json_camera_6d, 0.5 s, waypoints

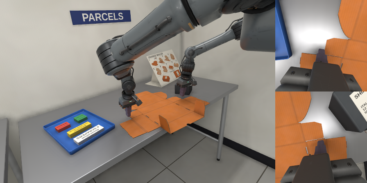R 307 17 1095, -3 84 53, 85 -26 46, 0. L -55 131 932, -3 84 55, 85 -26 46, 0. Base. Camera 490, -9 -93 -36
{"right": {"position": [0.307, 0.017, 1.095], "rotation": [-0.522, -0.469, 0.712, 0.852, -0.257, 0.455], "gripper": 0.000}, "left": {"position": [-0.055, 0.131, 0.932], "rotation": [-0.527, -0.478, 0.703, 0.850, -0.265, 0.456], "gripper": 0.000}, "base": [0.000, 0.000, 0.000]}

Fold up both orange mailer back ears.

{"right": {"position": [0.319, 0.034, 1.148], "rotation": [-0.523, -0.486, 0.701, 0.852, -0.259, 0.456], "gripper": 0.000}, "left": {"position": [-0.060, 0.149, 0.945], "rotation": [-0.522, -0.489, 0.699, 0.852, -0.260, 0.455], "gripper": 0.000}, "base": [0.000, 0.000, 0.000]}
